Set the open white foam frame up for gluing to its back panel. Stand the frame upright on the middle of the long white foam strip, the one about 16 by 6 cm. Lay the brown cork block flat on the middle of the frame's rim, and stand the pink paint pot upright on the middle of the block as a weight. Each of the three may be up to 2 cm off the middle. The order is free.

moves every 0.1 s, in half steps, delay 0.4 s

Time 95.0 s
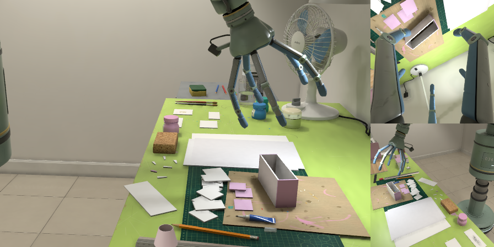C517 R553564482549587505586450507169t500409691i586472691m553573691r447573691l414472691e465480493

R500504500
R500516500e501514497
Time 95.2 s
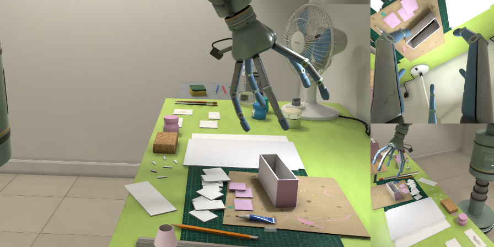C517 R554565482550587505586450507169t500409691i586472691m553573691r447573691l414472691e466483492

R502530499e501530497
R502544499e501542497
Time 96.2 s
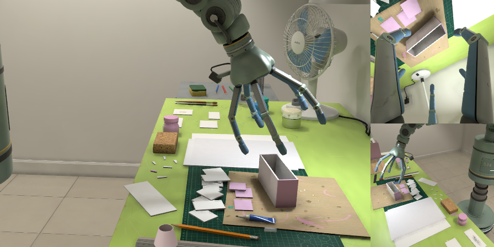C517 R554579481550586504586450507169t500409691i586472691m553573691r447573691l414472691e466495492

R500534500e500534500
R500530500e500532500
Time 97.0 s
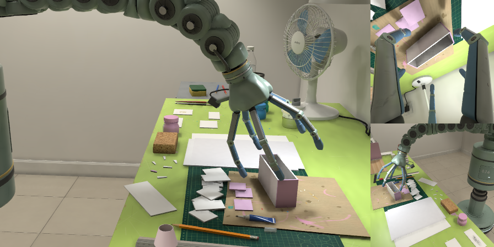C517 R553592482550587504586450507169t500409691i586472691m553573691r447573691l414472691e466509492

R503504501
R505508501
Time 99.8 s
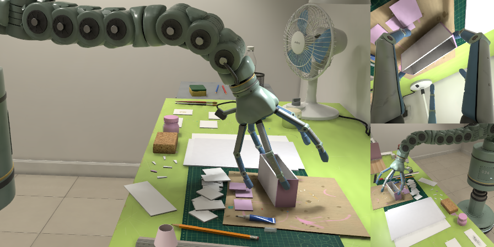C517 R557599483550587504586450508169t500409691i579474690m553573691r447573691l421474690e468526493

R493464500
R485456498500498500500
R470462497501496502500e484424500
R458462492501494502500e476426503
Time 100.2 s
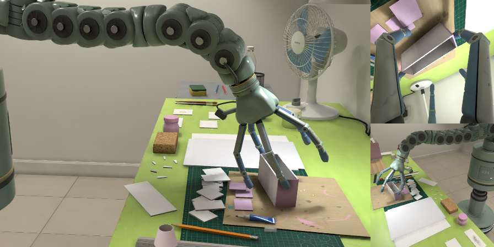C517 R558599483550587504586450508169t500409691i579474690m553573691r447573691l421474690e468526493

R450464497501492502500e472430500
R435470492499488503500e459434494
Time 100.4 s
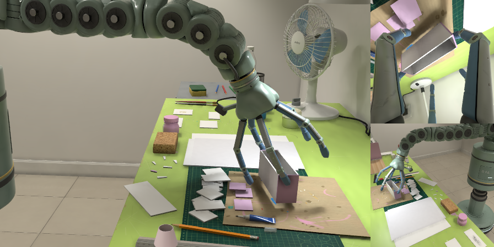C517 R557595483550587504586450508169t500409691i579474690m553573691r447573691l421474690e468518493

R411482490499484503500e440436482
R396492490499482503500
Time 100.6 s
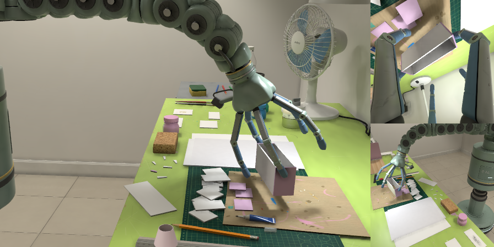C517 R554591483550587505586450509169t500409691i579474690m553573691r447573691l421474690e466510493

R389502489499480503500
R390506487499480503500
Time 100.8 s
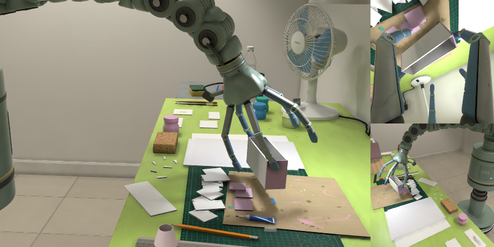C517 R549587482550586506586450511169t500409691i579474690m553573691r447573691l422474690e463502492

R390506487501480502500
R389508482502480503500
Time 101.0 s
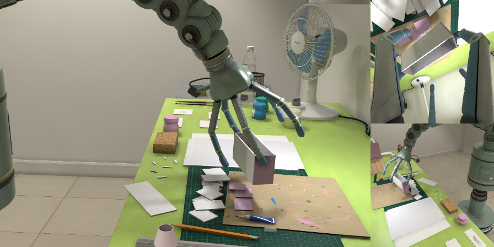C517 R540585482549587509585450516169t500409691i579474690m553573691r447573691l422475690e456495491

R389510482499480503500
R391518486499482503500
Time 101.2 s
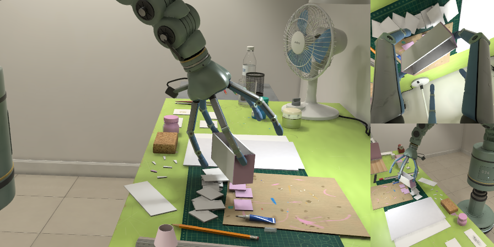C517 R528585481549587512584450522169t500409691i579474690m553573691r447573691l422474690e448488485

R397532487502484503500
R420538487502490503500
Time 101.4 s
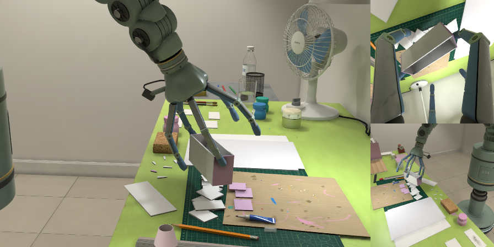C517 R519586481548586515582450527169t500409691i579474690m553573691r447573691l422475690e439485478

R447542490
R472532496
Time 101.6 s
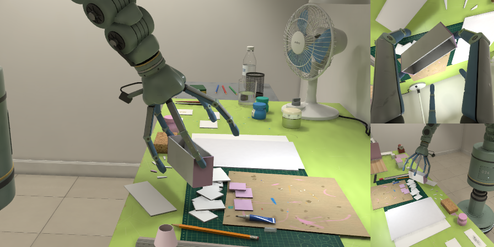C517 R504587480547586519579449534169t500409691i579474690m553573691r447573691l422474690e430483471

R490514494
hold
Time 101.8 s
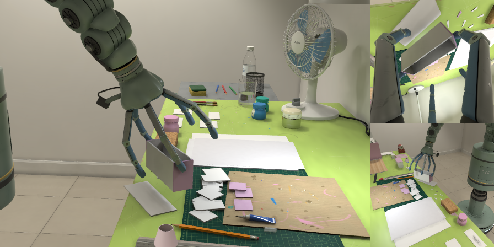C517 R493590480546586522577449539169t500409691i579474690m553573691r447573691l422475690e422484465

hold
R501502497
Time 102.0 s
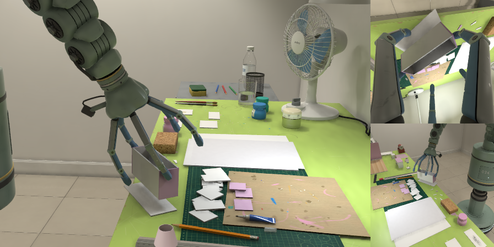C517 R488593479545586523576449540169t500409691i579474690m553573691r447573691l422475690e418486462

R501510497
R500518496500502500500
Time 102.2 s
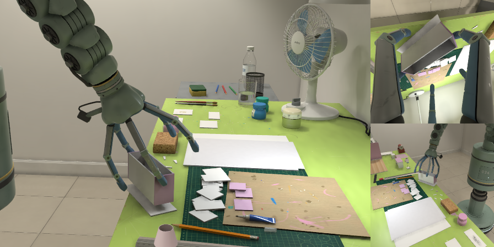C517 R486596479544586523577450540169t500409691i579474690m553573691r447573691l422475690e417487461

R498520497
R499518498
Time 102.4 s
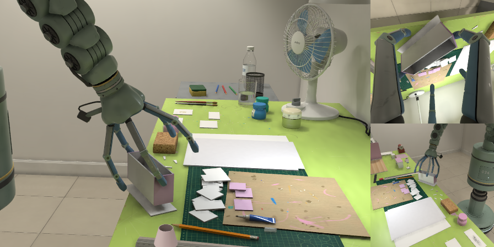C517 R486596479544587523577450540169t500409691i579474690m553573691r447573691l422475690e417487461

hold
hold
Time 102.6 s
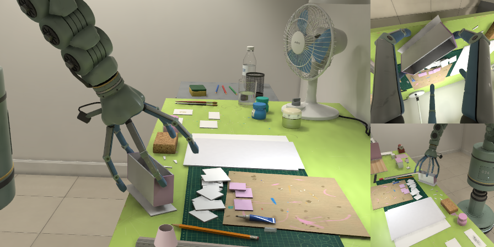C517 R486597478544587523577450540169t500409691i579474690m553573691r447573691l422475690e418488461

hold
hold
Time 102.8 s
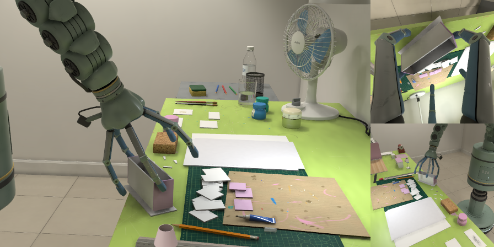C517 R486599478544587523577450539169t500409691i579474690m553573691r447573691l422475690e418490460

Rt500514503i506498501m490486503r510486503l494498501
Rm489485503r511485503
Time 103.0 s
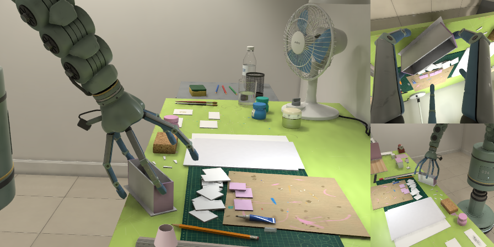C517 R486600478544587523577450539169t500409691i579474690m553573691r447573691l422475690e418491460

Rt500511502m490487502r510487502
Rt500506500i507498500m494491500r506491500l493498500
Rt500505499m495493499r505493499
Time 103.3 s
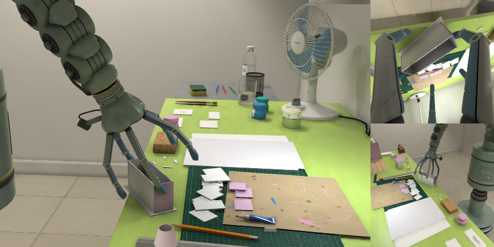C517 R486600478544587523577450539169t500409691i579474690m553573691r447573691l422475690e418491460

Rt500505499i503499500m496494498r504494498l497499500
Rt500506499m496495498r504495498
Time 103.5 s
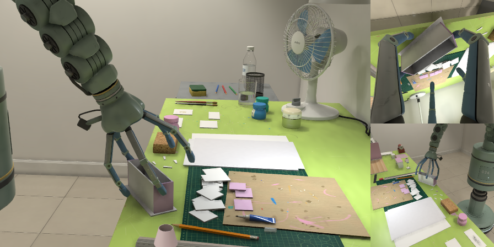C517 R486600478544587523577450539151t500417693i581474691m548566693r452566693l420474691e418491460

Rt500507499
Rt500507499
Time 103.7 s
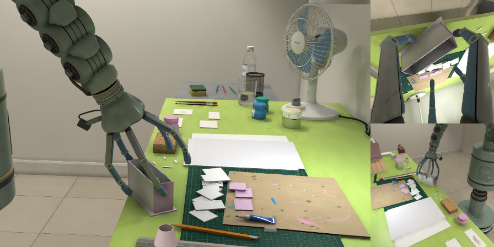C517 R486600478544587523577450539131t500424694i586472691m541557694r459557694l414472691e418491460

Rt500507499
Rt500504499
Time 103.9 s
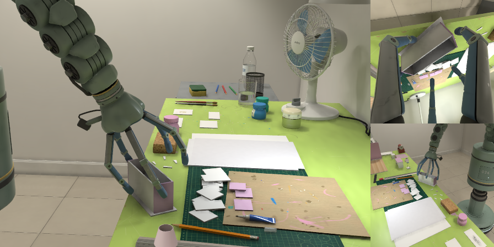C517 R486600478544587523577450539121t500428693i590471691m538552693r462552693l411471691e418491460

hold
R499496498
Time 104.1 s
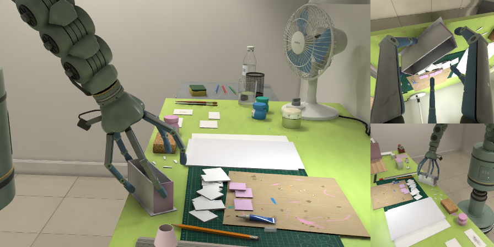C517 R486600478544587523577450539113t500433693i589471691m536549692r464549692l411471691e418491460

R493476497
R487450501t500499500
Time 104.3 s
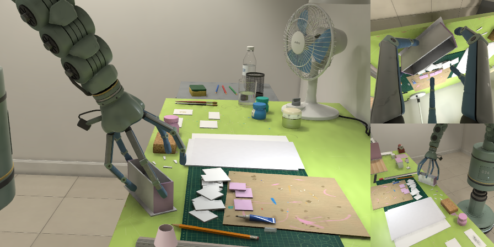C517 R486600478544587523577450539110t500437692i589471691m536549691r464549691l411471691e418491460

R485430525500502500500
R486426555501506502500
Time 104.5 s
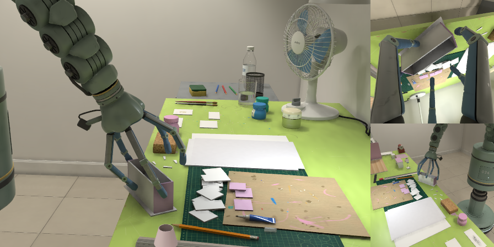C517 R486600478544587523577450539109t500439691i589471691m536549691r464549691l411471691e418491460

R494452583500512504500
R503482603500516507500
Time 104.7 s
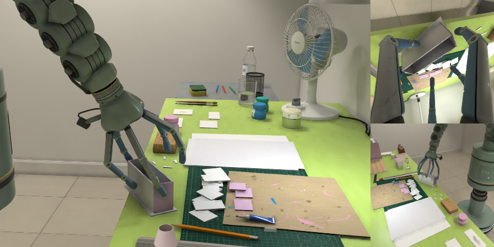C517 R485599478544587523577450539109t500439691i589471691m536549691r464549691l411471691e417489460

R509504613501518509500
R509510613500520507500
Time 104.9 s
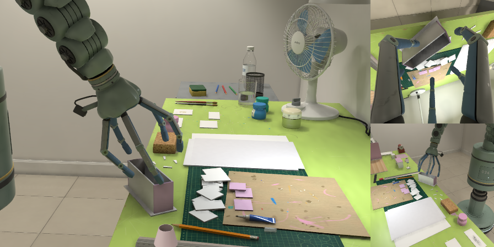C517 R483591480545587522578450539109t500439691i589471691m536549691r464549691l411471691e415482462

R511512612500522507500
R512512614499524505500
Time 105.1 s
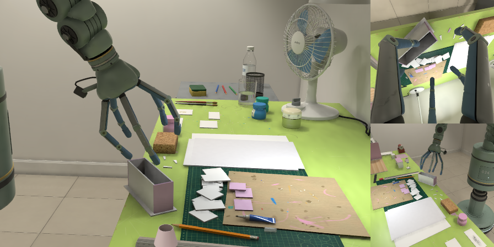C517 R483585485545587521579451536109t500439691i589471691m536549691r464549691l411471691e416474469

R509514616499524505500
R509514613499522505500
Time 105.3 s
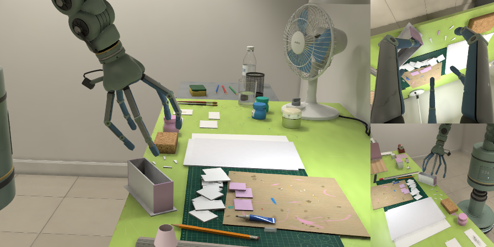C517 R483585500542589517584455530109t500438691i589471691m536549691r464549691l411471691e422471482

R512518609499522505500
R512522609500522504500
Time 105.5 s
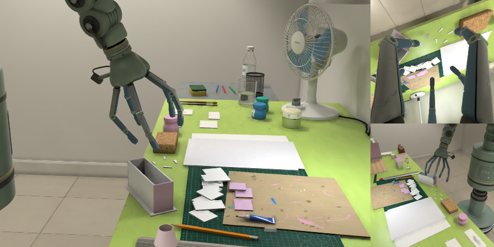C517 R485587511541590512587457523109t500438691i589471691m536549691r464549691l411471691e428469496

R511530608499520503500
R509536597499516503500
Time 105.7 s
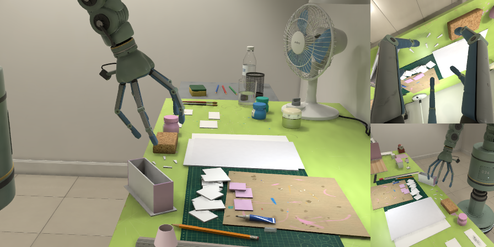C517 R486588520540591509590459517109t500438691i589471691m536549691r464549691l411471691e432469514

R509534578501510502500
R504530554501506502500
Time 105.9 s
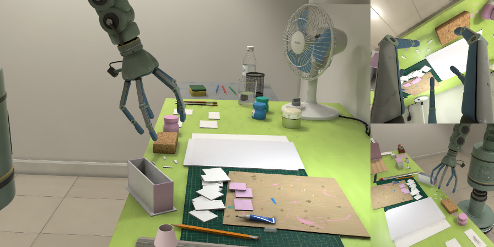C517 R487590532538592505592461510109t500438691i589471691m536549691r464549691l411471691e434470531

R504516526
hold
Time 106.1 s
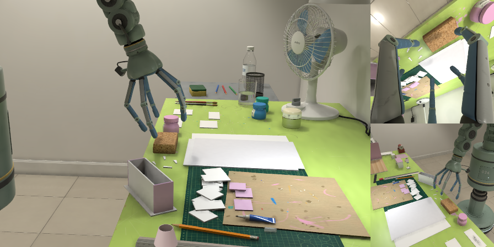C517 R488593546537593500593463500109t500438691i589471691m536549691r464549691l411471691e434474547

R501500497
hold
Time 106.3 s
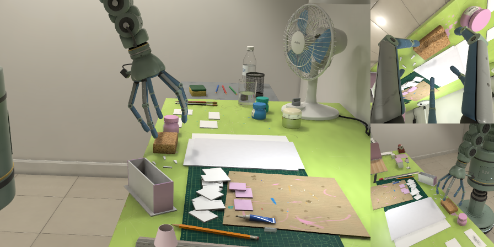C517 R489597555536593498593464497109t500438691i589471691m536549691r464549691l411471691e432480558

R500504500
R503522498502500499500
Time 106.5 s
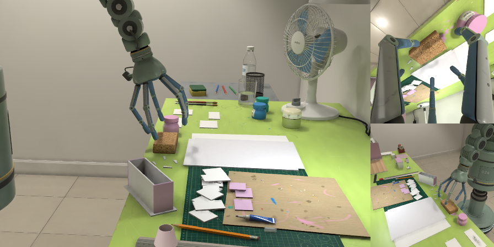C517 R490599559536593497593464496109t500438691i589471691m536549691r464549691l411471691e432482562

R507542496
R510546497
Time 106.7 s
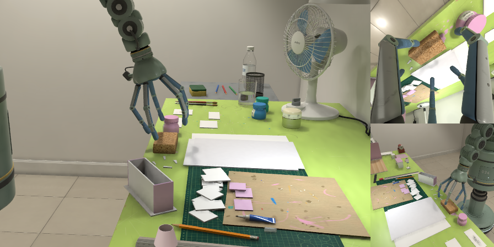C517 R490599559536593498593464495109t500438691i589471691m536549691r464549691l411471691e432482561

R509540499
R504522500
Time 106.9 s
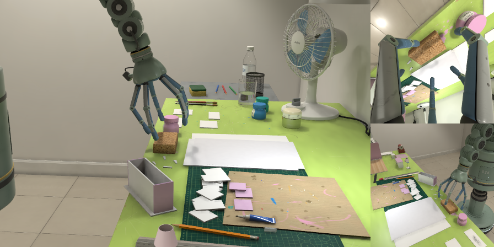C517 R490599559536593498593464495109t500438691i589471691m536549691r464549691l411471691e433482561

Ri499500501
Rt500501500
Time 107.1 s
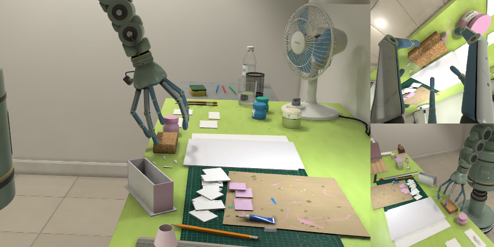C517 R490604558536593498593464495109t500438691i589471691m536549691r464549691l411471691e435485560

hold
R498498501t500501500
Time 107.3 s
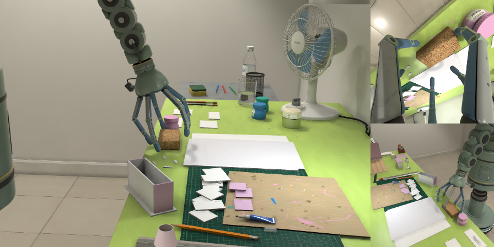C517 R491608558536593498593464495109t500438691i590471691m536549691r464549691l411471691e437489560

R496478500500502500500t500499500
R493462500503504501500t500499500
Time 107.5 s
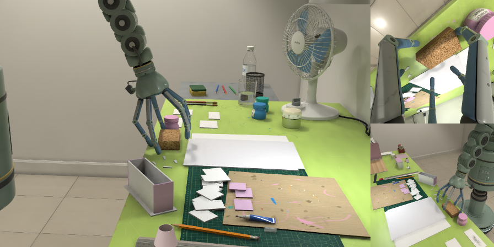C517 R492609558536593499593464495109t500438691i590471691m536549691r464549691l411471691e438490560

R499476503505510501500
R511504507505512501500
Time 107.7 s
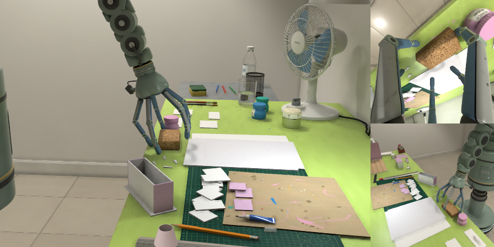C517 R491609558536593499593464495109t500439691i589471692m536549691r464549691l411471691e438490560

R513528506504508500500
R510532501
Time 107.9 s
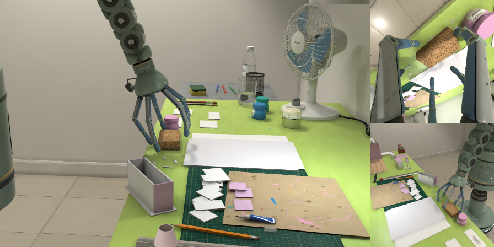C517 R491606558536593499593464494109t500439691i589471692m536549691r464549691l411471691e437488560

R507520500
hold
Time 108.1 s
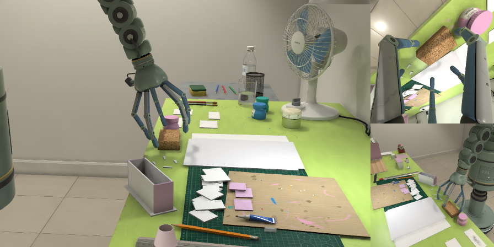C517 R491604558536593499593464491109t500438691i589471692m536549691r464549691l411471691e436486560

R501502502500500500500t500502500
Rt500506499
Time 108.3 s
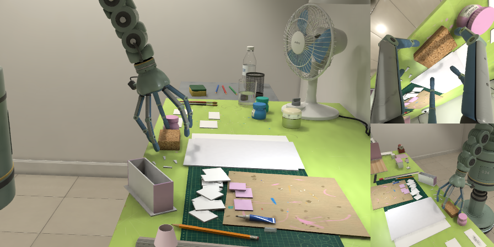C517 R492608559536593500593465487109t500438691i589471692m536549691r464549691l411471691e437488560

R500502500t500508498
Rt500504499i494502500l509503501
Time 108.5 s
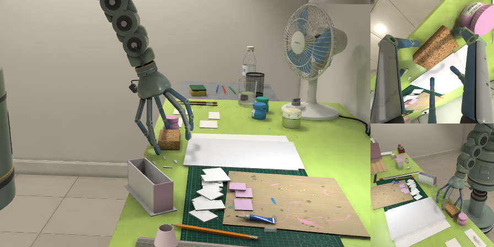C517 R493609559536593500593465487109t500439691i589471692m536549691r464549691l411471691e438490560

Rt500497501l522507505
Rt500494501i493502500l523508504
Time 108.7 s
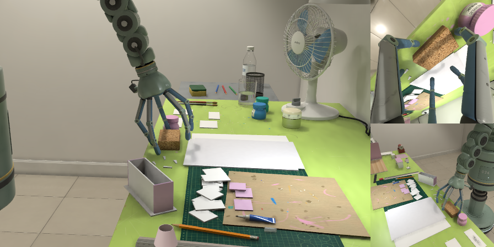C517 R493609559535594500593465487108t500440691i589471692m536549691r464549691l411471691e438490560

Rt500495501i493502500l523508503
Rt500496501i493502500l523508501
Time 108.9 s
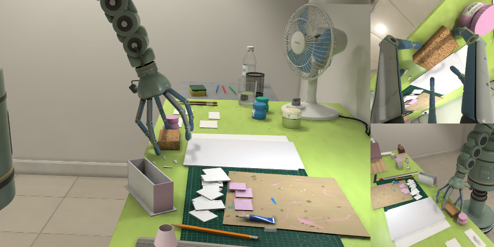C517 R493610559536593500593465486104t500446690i589471692m536549691r464549691l411471691e438491560

Rl523507500
Rl520507498
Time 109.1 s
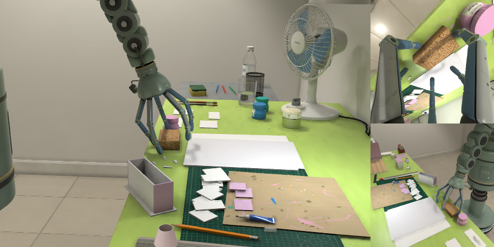C517 R493610559536593500593465487106t500443690i583473692m536549691r464549691l426476694e438491560

Rt500497500l514505497
Rt500496499i498501500l514505497
